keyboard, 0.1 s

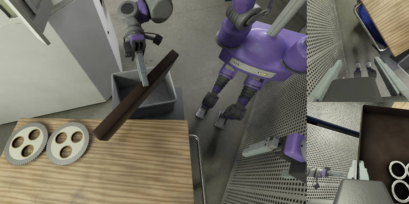R -43 354 249, 21 26 -94, -26 95 20, 4. L 254 391 31, 0 100 0, -85 0 53, 80. Camera 1402, -4 89 46, 100 5 0

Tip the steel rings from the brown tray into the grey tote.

R> a2 f5 w22 e2 x4
